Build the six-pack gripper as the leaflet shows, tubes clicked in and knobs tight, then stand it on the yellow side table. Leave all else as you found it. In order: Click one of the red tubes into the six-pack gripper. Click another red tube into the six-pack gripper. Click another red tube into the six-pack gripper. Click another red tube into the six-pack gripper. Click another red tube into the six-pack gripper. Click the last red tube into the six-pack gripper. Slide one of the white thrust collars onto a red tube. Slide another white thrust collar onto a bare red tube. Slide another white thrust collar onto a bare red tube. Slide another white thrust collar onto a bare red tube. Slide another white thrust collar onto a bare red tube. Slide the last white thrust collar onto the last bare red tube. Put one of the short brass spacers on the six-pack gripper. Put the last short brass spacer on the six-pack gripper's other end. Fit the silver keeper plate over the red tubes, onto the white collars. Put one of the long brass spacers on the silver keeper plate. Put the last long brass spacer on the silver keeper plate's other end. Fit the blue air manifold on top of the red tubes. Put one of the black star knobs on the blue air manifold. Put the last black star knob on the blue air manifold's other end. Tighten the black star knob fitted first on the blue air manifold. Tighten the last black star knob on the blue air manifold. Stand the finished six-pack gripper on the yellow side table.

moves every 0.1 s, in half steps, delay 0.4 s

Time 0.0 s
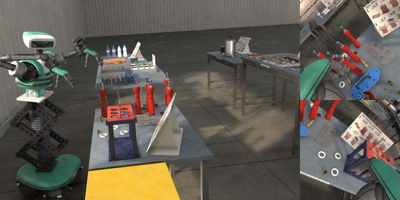C517 R350611736500600501600500496096t515488623i521606624m504606625r487607622l472604602e241560724 L384592815500600499400500504096t515512623i521394624m504394625r487393622l472396602e347571897

hold
R510500513509498500500t500506501i500494501m500494500r500494500l500496502 L492500529500504500500
R522500534524494500500t500511501i500489501m500488500r500488500l500491504 L477500571500508500500
R535500550535492500500t500511501i500488501m500488500r500488500 L470500607500510500500e480504614
R539498556539492502500t500512500i500488500m500488500r500488500 L466498616500512500500e467502623
R539498556539492502500t500512500i500489500m500488500r500488500l501495503 L465498618501512503500e458506619
R539500555539490500500t500512500i500489500m500488500r500488500l501491503 L464498615501512503500
R539502555541490501500t500507500i500495500m500493500r500494500l501489503 L464500615501512503500
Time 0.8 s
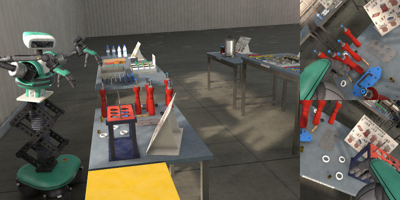C517 R354611742500599514600500499083t515498624i521595626m504596625r488596622l472597606e246563720 L381592827501600499400501509096t515512623i521394624m504394625r487393622l472396602e345573909

R539502555541492501500t500512500i500495500m500498500r500495500l500490501 L464500615502512501500
R541500562539492500500t500501500i500498500m500498500r500498500l500497500 L466500616501512503500
R546500570537490501500t500503500i500496500m500496500r500496500l500497500 L466498616501512503500
R550498581529488500500t501513498i500492499m500494499l500498500 L465498618501514503500
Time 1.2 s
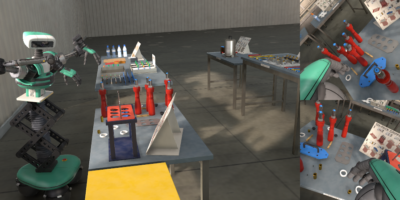C517 R362611754497591540600501506057t515511624i521583626m504583625r488583622l473588609e256572713 L374592850501600499401501517096t515512623i521394624m504394625r487393622l472396602e336576933

R552496591517486501500t500501500i500498500m500498500 L464498615502514501500
R550492599499486497500t500510499i500494500m500497500 L473500586
R548492604485488495500t499493500i500503500m500501500e639606531 L487498545
R545492601472488490500t500495500i500502500e637566547 L498500510499502502500
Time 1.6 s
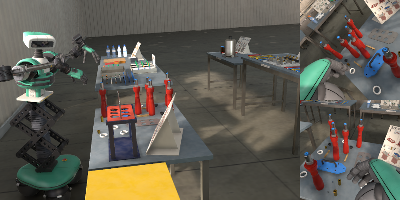C517 R369610767493580560599500511051t515515624i521580626m504580625r488580622l473583609e265581710 L368592870501600499403501524096t515512623i521394624m504394625r487393622l472396602e324581947

R541494597465488489500m500501500e627532554
R536494592464490488500
R531496593462490488500
R530494592462490488500 L499498502
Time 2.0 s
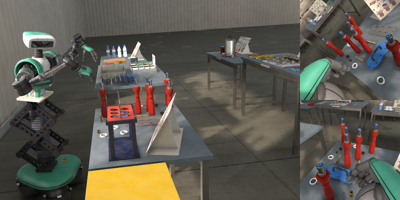C517 R379609789489583555597499522044t515518624i521577625m504578625r488579622l473581609e296605714 L363592884500600500404501529096t515512623i521394624m504394625r487393622l472396602e307585958

R530496592462490488500
R530498590464490488500
R532500591464488488500
R527514577467490490500
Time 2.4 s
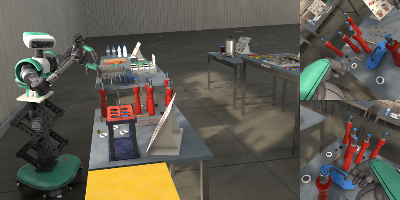C517 R386609807492595531595498530048t515516624i521578625m504578625r488579622l473581609e319606727 L363592884500600500404500529096t515512623i521394624m504394625r487393622l472396602e307585959

R521536557475492491500
R510540531487496494500
R504524511495498498500
L499498497
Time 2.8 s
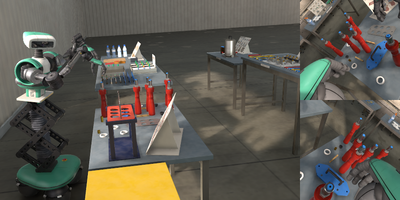C517 R393610823498600506593500538048t515516624i521578625m504578625r488579622l473581609e334600744 L364592884500600500404500529096t515512623i521394624m504394625r487393622l472396602e307585958

hold
hold
R495536507
R493572512e490528489
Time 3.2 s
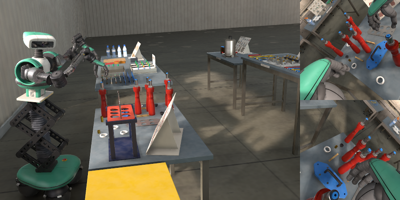C517 R394615827500600500592500540048t515516624i521578625m504578625r488579622l473581609e336601748 L364592884500600500404500529096t515512623i521394624m504394625r487393622l472396602e307585959

R494588508
R498574504
R500562500
R500548500
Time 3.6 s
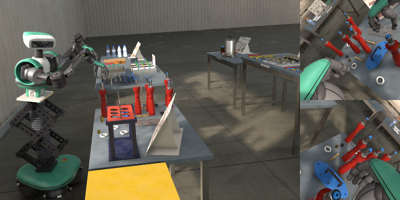C517 R393622828500600500592500540048t515516624i521578625m504578625r488579622l473581609e336604747 L363592884500600500404500529096t515512623i521394624m504394625r487393622l472396602e307585959

R498528499
hold
hold
hold
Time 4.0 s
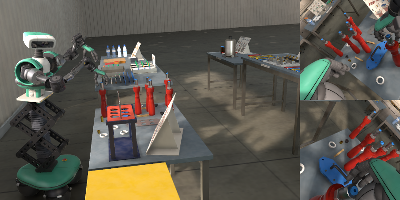C517 R393633829500600500592500540048t515516624i521578625m504578625r488579622l473581609e334609746 L364592884500600500404500529096t515512623i521394624m504394625r487393622l472396602e307585959

hold
Rt500503500i500497500m500497500r500497500l500497500
Rt500508500i500492500m500492500r500491500l500492500
R501500498t500512500i500488500m500488500r500488500l500488500
Rt500511500i500488500m500488500r500488500l500488500
Rt500510500m500490500r500494500l500490500
Rt500504500i500494500m500495500r500494500l500495500
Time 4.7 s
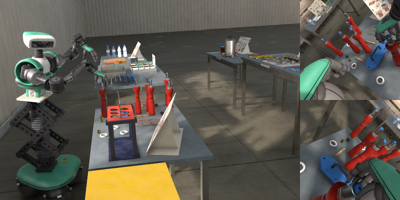C517 R393636829500600500592500540047t515516624i521578625m504578625r488578622l473580609e333610745 L364592884500600500404500529096t515512623i521394624m504394625r487393622l472396602e307585959

Rt500502499i500497499m500500499r500495500l500495500
Rt501512496i500492497m500498498
Rt502522493i499488496m500495498l500498500
Rt502520493i499489496m500495498
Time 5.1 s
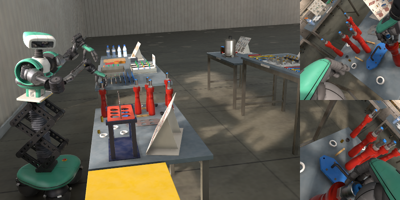C517 R393636828500600500592500540023t515527625i521565626m504565626r488565622l472565609e333610745 L364592884500600500404500529096t515512623i521394624m504394625r487393622l472396602e307585959

R500498500t501516495i499490497m500494498r500498500l500499500
R500492500t501515496
R500480500
R500450500t502516495i499488497m501494498
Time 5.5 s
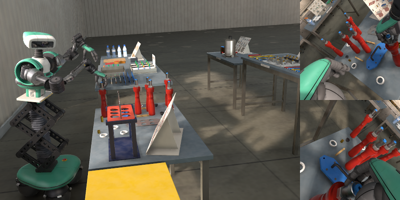C517 R393636828500600500592500540021t515529624i521564625m504565625r488560622l472562609e333610745 L364592884500600500404500529096t515512623i521394624m504394625r487393622l472396602e307585959

R500426500t502519494i499487496m501493498
R497436501t502521493i499486496
R497468501t502523492i500485495m501492497
Rt502524492i500484495m501491497r500499500l500498500
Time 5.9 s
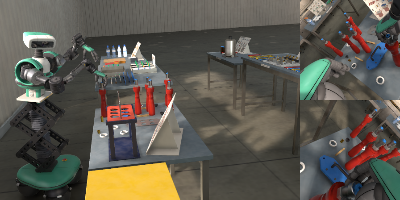C517 R393634828500600500592501540021t515529624i521565625m503565625r488558622l472561609e334609745 L364592884500600500404500529096t515512623i521394624m504394625r487393622l472396602e307585958

hold
hold
R497490501 L498492499
R497474501501500498500e497502512 L496478500501500498500e509492495
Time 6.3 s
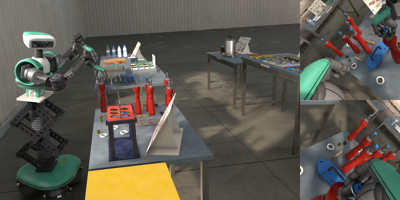C517 R393625828500600500592500540021t515529624i521564626m504565625r488558622l472561609e335606747 L363592884500600500404500529096t515512623i521394624m504394625r487393622l472396602e307585958

R497456501e492500523 L496458500e513486490
R498442499e489490530 L496446500e515478487
R496444498e489482530 L498446499e515474487
R497450501e490482528 L500452500e512472488
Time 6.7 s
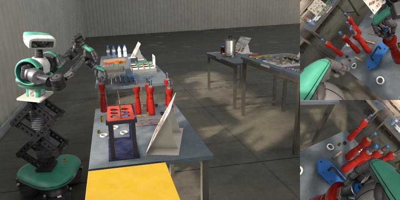C517 R393624828500600500592500540020t515529624i522564626m504565626r488557622l472559609e335606747 L364591884500600500404500529096t515512623i521394624m504394625r487393622l472396602e308585958

R500464500e489486526 L502464501e506474492
Re488498523 L503482499e501484494
R502496501 L503496499499500502500e502496495
hold
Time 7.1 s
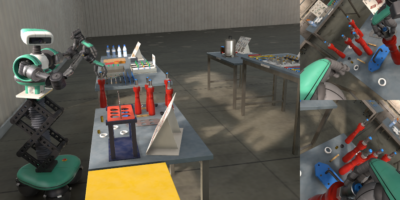C517 R393613828501600500592499540020t515529624i522564626m504565626r488557622l472559609e333603753 L363581884501600500404501529096t515512623i521394624m504394625r487393622l472396602e311580956

hold
hold
hold
B501499498
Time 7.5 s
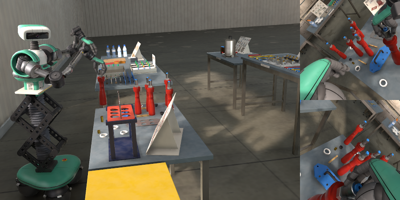C517 R393610828500600500592499540020t515529624i522564626m504565626r488557622l472559609e331603755 L364577884500600500404500529096t515512623i521394624m504394625r487393622l472396602e311578955

B503496490
B507490476
B511483460
B515477446
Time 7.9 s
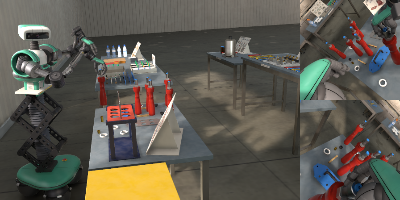C517 R394610828500600500592500540020t515529624i522564626m504565626r488557622l472559609e331603755 L364577884500600500404500529096t515512623i521394624m504394625r487393622l472396602e312578954

B518472434
B521468426
Rt503523492i498484495m500490496 B522466422
B521466422
